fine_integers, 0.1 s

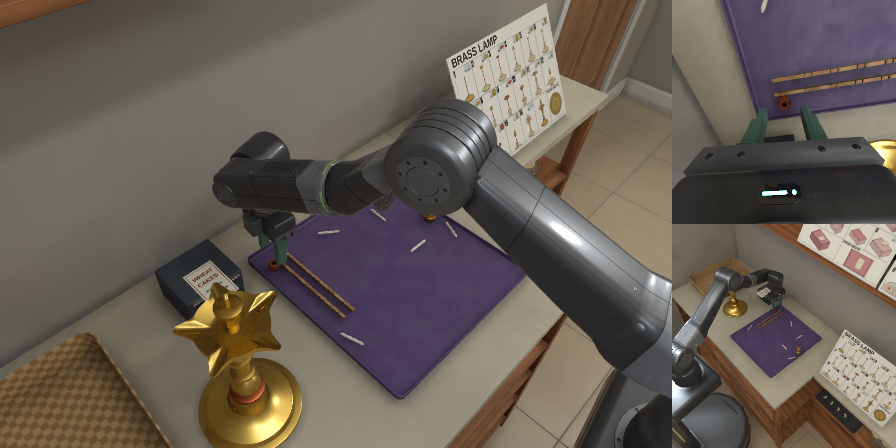R 777 37 62, 0 0 -100, -98 19 0, 47. Base. Camera 265 489 835, 43 -54 -72, -78 -63 1
77742,3663,6151,19907,-24248,45,4708,0,0,0

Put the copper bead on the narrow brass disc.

77708,3683,5872,19882,-24275,62,4708,2,2,0
